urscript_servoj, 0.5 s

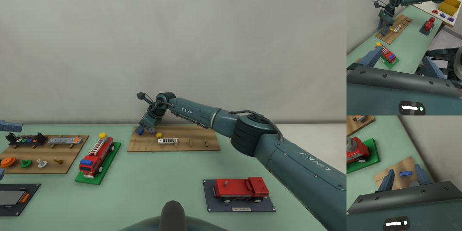R joints 72 -3 -83 47 -89 49 -33, 586 150 53, 17 60 -78, 96 -27 1, 55. L joints -29 56 65 127 -57 91 -43, 290 335 278, 38 -73 -57, -90 -42 -6, 110. Torso joints 311. Base. Head 0 40. Camera 114 0 509, 77 0 -64, 0 -100 0
servoj([1.2615, -0.0579, -1.4505, 0.8183, -1.5490, 0.8544, -0.5740]) # right
rq_move(128) # right
servoj([-0.5032, 0.9719, 1.1262, 2.2175, -0.9894, 1.5869, -0.7466]) # left
rq_move(0) # left
set_torso([0.311])
set_base([0.000, 0.000, 0.0000])
set_head([-0.0016, 0.6969])

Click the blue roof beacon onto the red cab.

servoj([1.2131, -0.0728, -1.4611, 0.7778, -1.5582, 0.8076, -0.5976]) # right
set_base([0.000, 0.000, 0.0001])
set_head([0.0006, 0.6968])
